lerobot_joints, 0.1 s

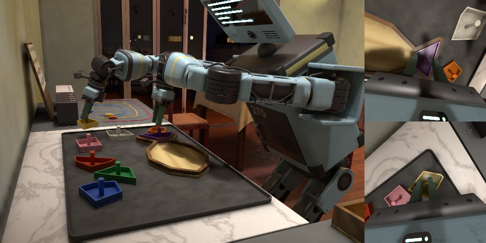R joints 129 18 -102 44 -94 73 -133, 763 -257 94, 36 -12 -92, -35 -94 -1, 15. L joints 125 -6 -84 77 80 -95 84, 513 -110 94, 22 1 -97, 4 -100 0, 38. Torso joints 356. Camera 809 984 379, -33 -91 -25, -94 34 2
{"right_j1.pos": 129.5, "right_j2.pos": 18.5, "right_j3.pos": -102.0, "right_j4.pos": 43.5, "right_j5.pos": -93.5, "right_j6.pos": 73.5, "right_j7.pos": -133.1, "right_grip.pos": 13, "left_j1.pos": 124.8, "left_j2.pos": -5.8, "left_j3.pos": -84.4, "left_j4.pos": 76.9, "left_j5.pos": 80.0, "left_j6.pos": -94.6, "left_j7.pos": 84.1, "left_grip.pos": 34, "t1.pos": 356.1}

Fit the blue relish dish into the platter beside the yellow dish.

{"right_j1.pos": 130.3, "right_j2.pos": 18.7, "right_j3.pos": -101.7, "right_j4.pos": 44.6, "right_j5.pos": -93.3, "right_j6.pos": 74.2, "right_j7.pos": -133.2, "right_grip.pos": 0, "left_j1.pos": 124.7, "left_j2.pos": 0.8, "left_j3.pos": -83.9, "left_j4.pos": 79.4, "left_j5.pos": 79.1, "left_j6.pos": -94.5, "left_j7.pos": 79.9, "left_grip.pos": 34, "t1.pos": 356.2}
